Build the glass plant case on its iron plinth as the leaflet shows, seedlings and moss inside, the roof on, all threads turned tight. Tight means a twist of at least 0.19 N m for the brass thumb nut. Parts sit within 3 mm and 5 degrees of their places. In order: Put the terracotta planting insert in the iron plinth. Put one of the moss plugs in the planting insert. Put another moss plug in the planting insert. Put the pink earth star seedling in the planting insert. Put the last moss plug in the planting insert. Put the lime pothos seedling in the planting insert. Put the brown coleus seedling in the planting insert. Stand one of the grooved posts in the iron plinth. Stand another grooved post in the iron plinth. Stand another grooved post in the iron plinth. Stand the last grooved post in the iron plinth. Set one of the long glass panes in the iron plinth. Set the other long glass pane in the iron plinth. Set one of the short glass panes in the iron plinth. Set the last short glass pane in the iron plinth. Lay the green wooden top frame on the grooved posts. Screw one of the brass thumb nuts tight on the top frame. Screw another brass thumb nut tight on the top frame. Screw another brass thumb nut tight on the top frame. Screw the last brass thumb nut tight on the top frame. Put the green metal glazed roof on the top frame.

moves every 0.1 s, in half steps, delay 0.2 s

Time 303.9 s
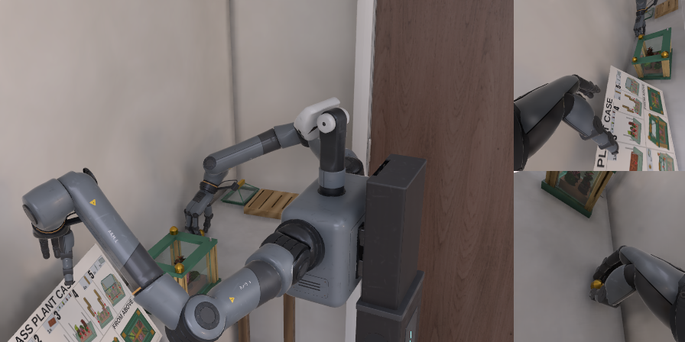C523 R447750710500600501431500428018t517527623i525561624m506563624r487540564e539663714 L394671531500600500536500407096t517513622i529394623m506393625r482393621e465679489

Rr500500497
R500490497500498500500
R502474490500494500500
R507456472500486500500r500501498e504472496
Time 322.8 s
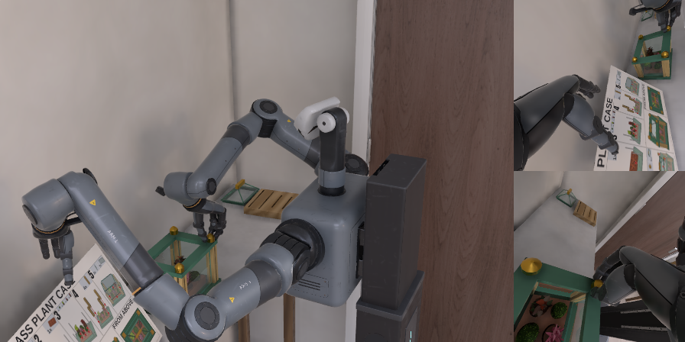C523 R460711634500600500579500561015t516530623i525560624m506563625r487541561e502640676 L393671531500600500536500407096t517513622i529394623m506393625r482393621e465679489

R501500501500550500500t505531487m500483492e504498504
R501500501500548500500t504528489i499487495m500484493r500501498
R501500501500548500500t504530488i499486495r500501498
R501500501500548500500t504529488e509498513
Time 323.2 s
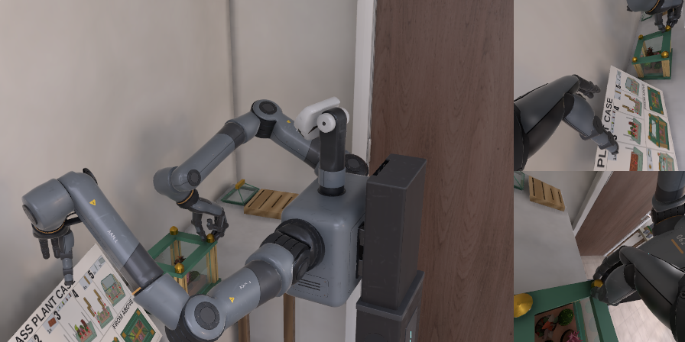C523 R461711634500600500597500525015t517531623i525560624m506563625r487542558e503640677 L394671531500600500536500407096t517513622i529394623m506393625r482393621e465679489

R501500501500548500500t504528489i499487495r500501499
R501500501500548500500t505532486i499485494m500482491
R500500503500550500500t506535484i499483493m500480490e516494518
R499500501499550501500m500481491
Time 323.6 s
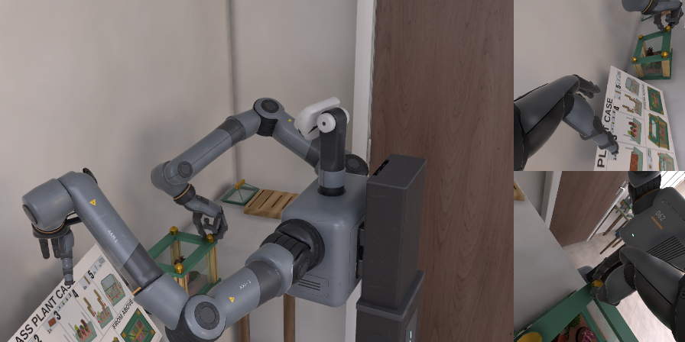C523 R461711634500600500600500493015t517530623i525560624m506563625r486543556e505640680 L394671531500600500536500407096t517513622i529394623m506393625r482393621e465679489

R500500500499548501500m500480490e518510532
R500500500499548501500t506538481i498481492m500478489e519526545
R499500501500548500500t505536483i499482493m500480490e521532548
R499500501500548500500m500479490e524532545
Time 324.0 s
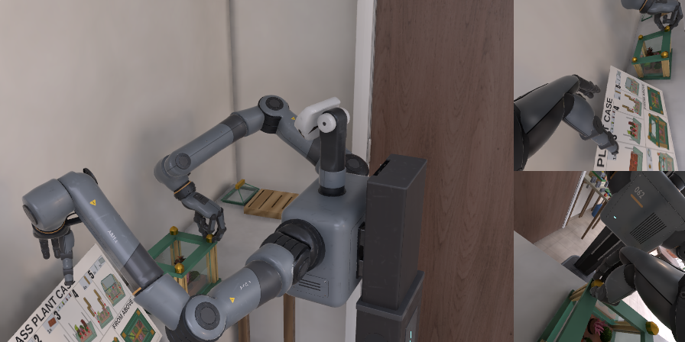C523 R461712634500600500590500457015t517531623i525560624m506563625r486543556e509642687 L394671531500600500536500407096t517513622i529394623m506393625r482393621e465679489

R499500501500548500500t505537482i498481492m500478489e527534546
R499500501499548501500
R499500501499550501500e535506533
R499500501501550501500e536508532
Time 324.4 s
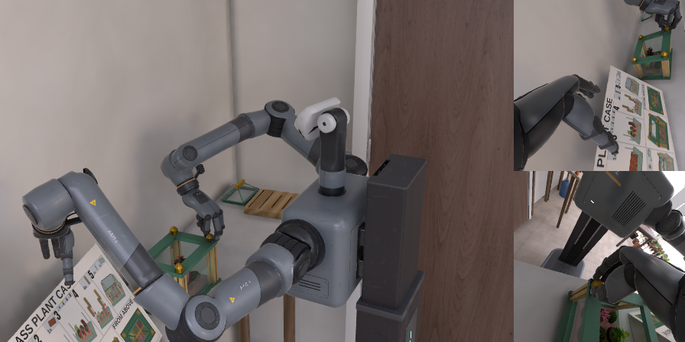C523 R462712634500600500568500427015t516531623i525561624m506564625r486543556e515648696 L394671531500600500536500407096t517513622i529394623m506393625r482393621e465679489

R497500500501548501500
R497500500499546501500
R497498500499536501500t509538482
R496498501501524501500
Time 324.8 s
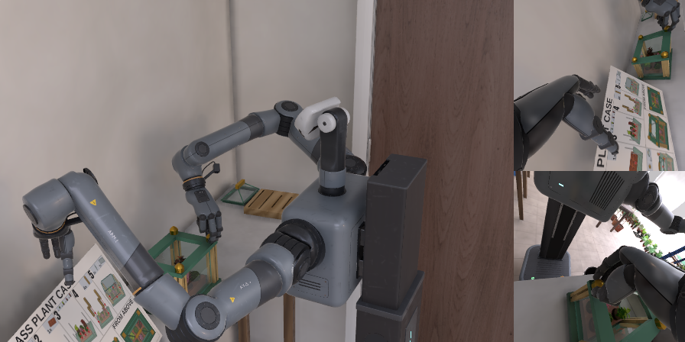C523 R462712634500600500538500407015t514531623i525560624m506564625r486543556e522649702 L394671531500600500536500407096t517513622i529394623m506393625r482393621e465679489

R496500501501518501500
R493500501500516503500
R493498501500516503500
R493498501501516501500
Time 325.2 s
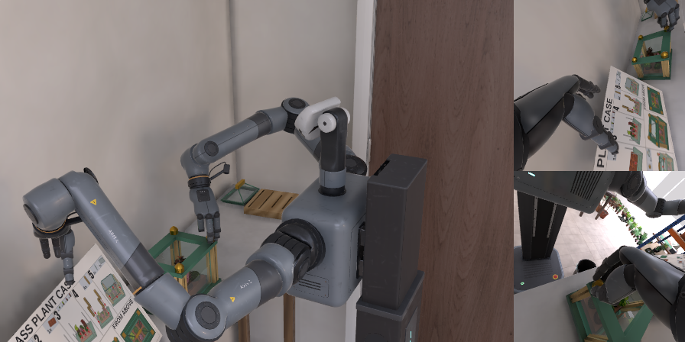C523 R462712634500600500520500402013t517532623i525558624m506564625r486543556e526648704 L394671531500600500536500407096t517513622i529394623m506393625r482393621e465679489

R493498501501516501500i499484493m500476488
R493498501501516501500
R491498502501518501500
R491498502500518503500
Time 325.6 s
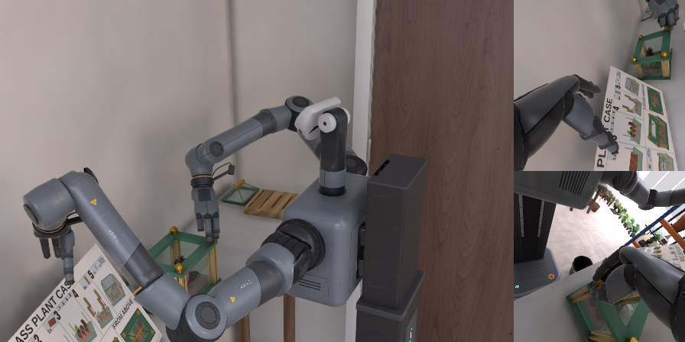C523 R463712634500600500507500400013t517532623i524558624m506564625r486543556e529646705 L394671531500600500536500407096t517513622i529394623m506393625r482393621e465679489

R491498502500518503500e513486499
R497500500500496500500e496500498
hold
hold
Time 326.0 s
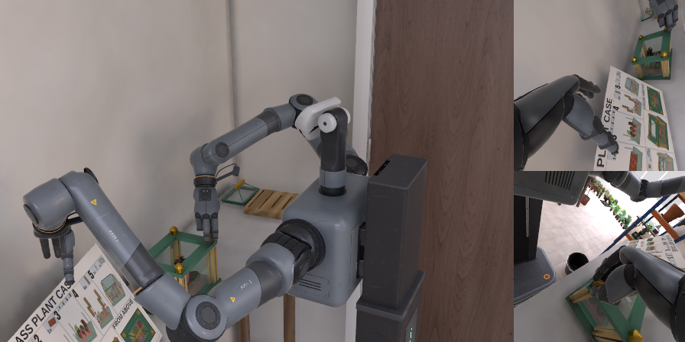C523 R463712634500600500498500400013t516532623i524557624m506565625r486543556e531646705 L394671531500600500536500407096t517513622i529394623m506393625r482393621e465679489

hold
hold
R493500501501516501500
R492500499503532503500
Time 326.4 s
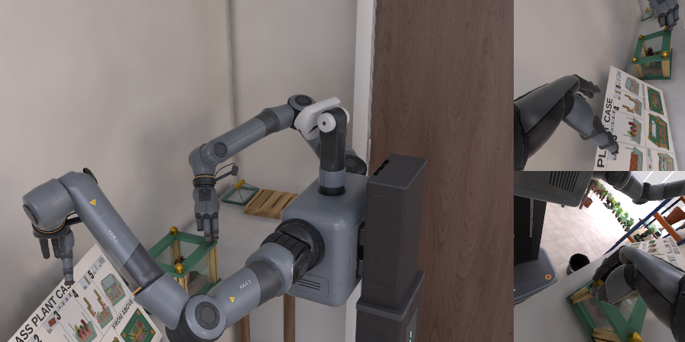C523 R463712634500600500502500400012t517532623i524557623m506564625r486543556e530646705 L394671531500600500536500407096t517513622i529394623m506393625r482393621e465679489

R493500501503538503500
R489500502501540501500t501531484i499489495m500475487
R487500506501540501500t499529484i499487494m500477489e527472495
R488502511501536501500t498522488e526470493
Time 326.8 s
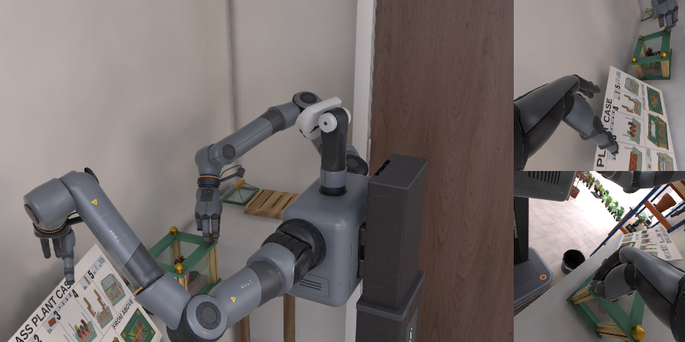C523 R463711632500600500476500403000t524547618i524554622m506562625r486543556e536642706 L394671530500600501536501407096t517513622i529394623m506393625r482393621e465679489

R488500513500522503500i499483493m500480490
R488500516t498521488m500479490 L497500508
Ri498481492
R488500516503502503500t499521487m500478489
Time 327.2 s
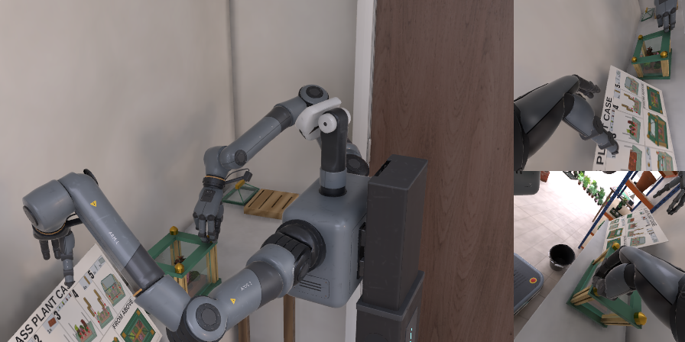C523 R463712632501600500461500408000t524549618i524557624m506560625r486543556e538639705 L394671530500600501537501407096t517513622i529394623m506393625r482393621e465679489

Rt499522487i498479491
Rm500478489
Rt499521488
R489500515t497511494i499487494m500485492r500499502
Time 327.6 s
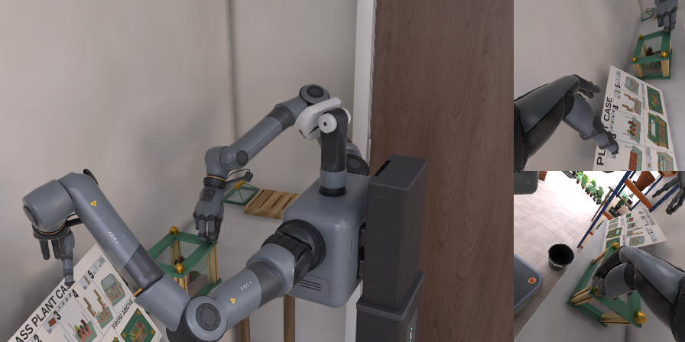C523 R463711631500600500460500408000t524549619i524558625m506560625r486543556e539638705 L394671530500600501536501407096t517513622i529394623m506393625r482393621e465679489

R492500512501500501500t494490502i500501498m500499497r500499505 L497500505
R488498516t493476505i501511500m500509499r500498509
R486498520501494504500t493474505i501512500m500511499r500499508
R486498520501458504500t491471506i501509501m500510500
R488504516501420501500t489470505m500504501r500500503e440548502
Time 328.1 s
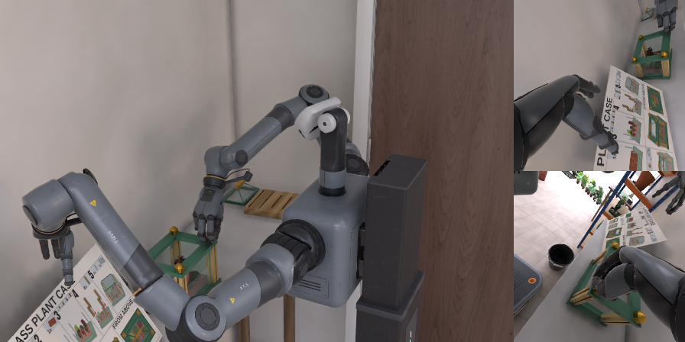C523 R463711633499600501466500406016t524537621i525568624m506569624r487541565e539639705 L394671530500600501536501407096t517513622i529394623m506393625r482393621e465679489

R491506505500402500500t494486501e423546488
R497500497500396500500t499499500e416540475 L497502497
R502498493501396499500t501505500m500499500
R502498496500396500500t502506500e418530455 L504498496
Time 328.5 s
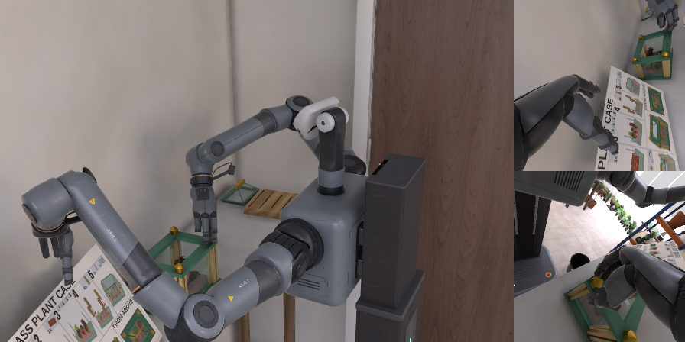C523 R461711635498600500527500404038t515517624i526571625m506571625r487541567e525649704 L393671531500600500536500407096t517513622i529394623m506393625r482393621e465679489

R500500500500396500500
R500502500501396499500e432516445
R500502500501398499500 L500500503
R500498497500402500500e453508450
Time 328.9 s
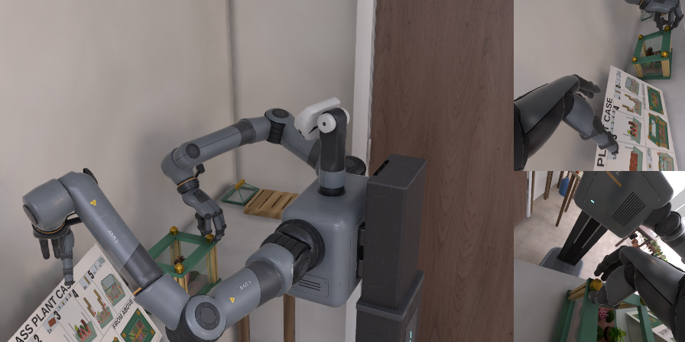C523 R461711634499600498591500458032t517523624i526571625m506571625r487541567e509654694 L393671531500600500536500407096t517513622i529394623m506393625r482393621e465679489

R500498497500438500500
R500498500503478500500
hold
R501502501500498500500
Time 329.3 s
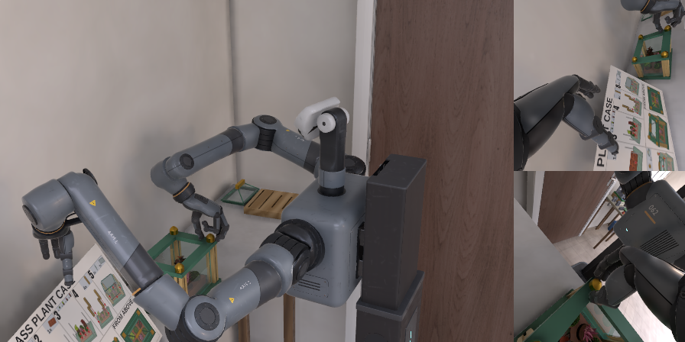C523 R461711634500600498600500492032t517523624i526571625m506571625r487541567e503656687 L394671530500600500536500407096t517513622i529394623m506393625r482393621e465679489

hold
hold
Rt500503500i500497500m500497500
Rt500505500i499494500m500495500
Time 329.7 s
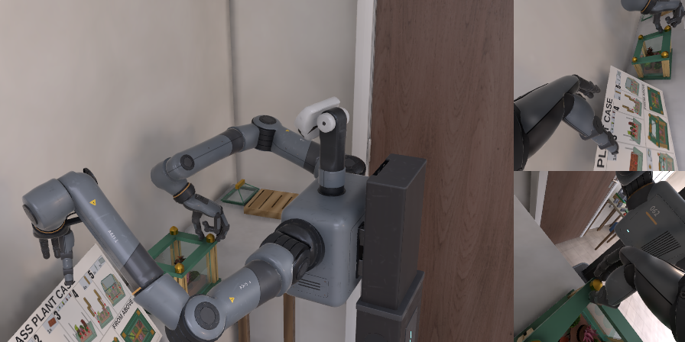C523 R461711634500600498600500493032t517523624i526571625m506571625r487541567e502656687 L394671531500600500536500407096t517513622i529394623m506393625r482393621e465679489

R501500501501502501500t500505500m500495500
Rt500505500i499494500m500494500
R500500500500502500500t500504500i499494500m500494500
R500500500t500500499i499494500m500494500
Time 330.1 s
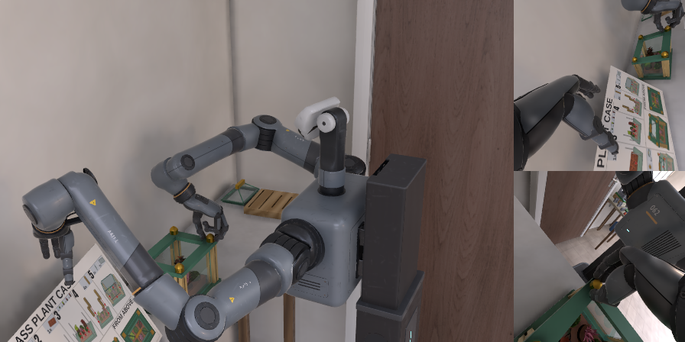C523 R461711634499600499600501492020t517528624i525564625m506565625r487541567e503655687 L394671531500600500536500407096t517513622i529394623m506393625r482393621e465679489

R500500500501502499500t501507498i500496498m500497498r500500499
Rt502523492i499489496m500490495r500500497
R499500501t504537484i499483492m500485491
R499500501501502501500t505540481i498480492m500482491r500500497
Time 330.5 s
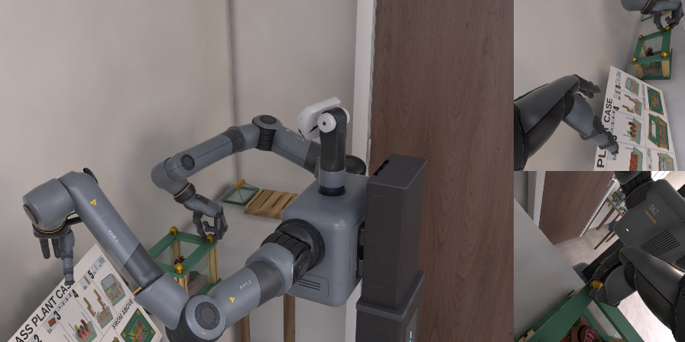C523 R461711634500600500600500491017t517529623i525562625m506562624r487541566e502655687 L394671531500600500536500407096t517513622i529394623m506393625r482393621e465679489

Rt505538482r500500497
R501500501500504500500r500500497
R501500501500516500500m500481491r500500497
R501500501500532500500r500500497e513496515
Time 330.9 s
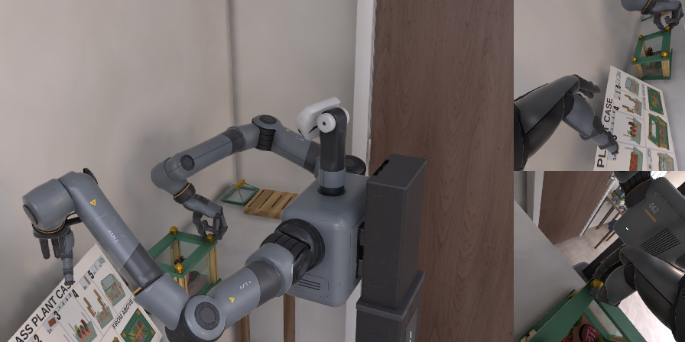C523 R461711634500600500599500489015t516531623i525561624m506562624r487541562e503655687 L394671531500600500536500407096t517513622i529394623m506393625r482393621e465679489

R501500501500542500500
R503500500500546500500t508537482m500481490r500501497
R501500499499546501500e526488523
R501500499499544501500t513538482m500480490r500501498
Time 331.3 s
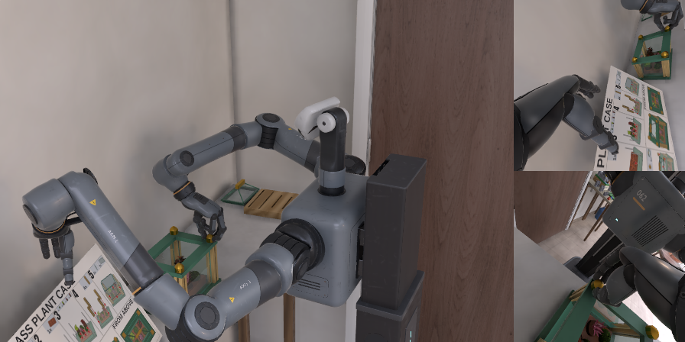C523 R461712634500600500592500461015t511531622i525560624m506563625r487541559e506655692 L394671531500600500536500407096t517513622i529394623m506393625r482393621e465679489

R500500497500534500500
R499500499500490500500
Rt516538482i499484493r500501499
hold
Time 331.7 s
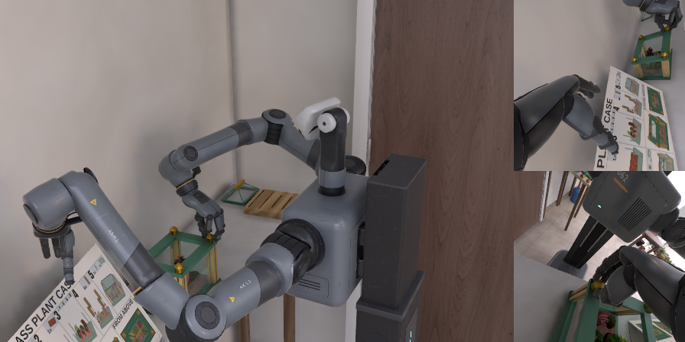C523 R461711635499600500585500447014t510531622i525559624m506564625r487542557e509654694 L394671531500600500536500407096t517513622i529394623m506393625r482393621e465679489

hold
hold
Rt510528489i499487495m500485493
Rt503509498i500496499m500495498
